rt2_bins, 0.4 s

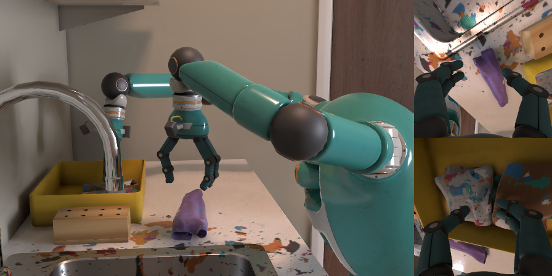R 668 -22 74, 7 25 -97, 7 -97 -25, 47, tips 0 -32 145, 12 31 147, -12 31 147. L 473 238 133, 0 -1 -100, 86 -51 1, 69, tips 0 44 145, 12 -43 147, -12 -43 147. Base. Camera 501 1267 412, -6 -98 -18, -100 7 -1

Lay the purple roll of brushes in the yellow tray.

0 122 121 154 121 120 126 155 128 128 128 128 128 128 128 128 128 128 128 128 128 128 128 114 128 128 128 128 128 128 128 128 128 128 128 128
